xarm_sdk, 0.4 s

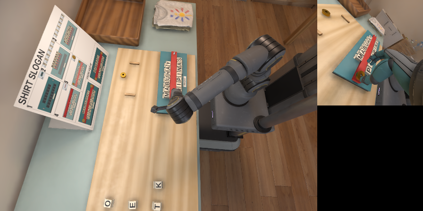R 416 141 94, 0 0 -100, -14 -99 0, 45, tips 11 10 104, 20 68 105, 6 68 105. Base. Camera 498 425 739, -4 -38 -93, -100 -7 7
arm.set_servo_cartesian([415.8, 141.4, 94.2, 179.8, -0.2, -8.3])
arm.set_gripper_position(475)
arm.move_thumb(11.3, 10.2, 104.4)
arm.move_index(20.4, 67.6, 104.9)
arm.move_middle(6.0, 68.1, 105.2)
base.move(0.0, 0.0, 0.0)

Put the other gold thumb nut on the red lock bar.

arm.set_servo_cartesian([479.2, 74.5, 101.5, 179.9, -0.2, 16.9])
arm.set_gripper_position(476)
arm.move_thumb(12.4, 10.7, 104.8)
arm.move_index(19.6, 67.6, 105.0)
arm.move_middle(5.0, 68.4, 105.3)
base.move(0.0, -0.2, 0.0)
